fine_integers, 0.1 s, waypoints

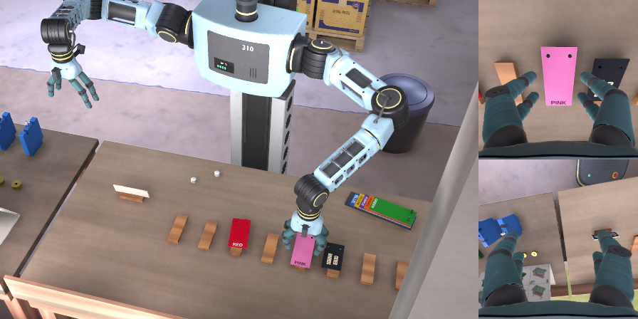R 388 -414 265, 0 0 -100, 0 100 0, 112, tips 19 -66 131, 19 66 131, -19 66 131, -19 -66 131. L 468 350 41, 0 0 -100, -14 99 0, 63, tips 19 40 131, 19 -40 131, -19 -40 131, -19 40 131. Base. Camera 1420 551 1352, -64 -27 -72, -39 92 0
38832,-41360,26514,-1,-31401,-14,11170,1858,-6585,13116,1857,6570,13121,-1857,6570,13121,-1857,-6569,13121,46837,35037,4116,2224,-31312,24,6298,1857,3962,13135,1857,-3956,13073,-1857,-3984,13078,-1857,3961,13100,0,0,0

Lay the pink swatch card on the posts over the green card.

38837,-41370,26475,-1,-31408,-15,11170,1858,-6583,13117,1857,6567,13123,-1857,6567,13123,-1857,-6567,13123,46879,34954,3746,2248,-31343,34,6349,1857,3983,13135,1857,-3992,13074,-1857,-4021,13079,-1857,3997,13101,-2,-61,-9
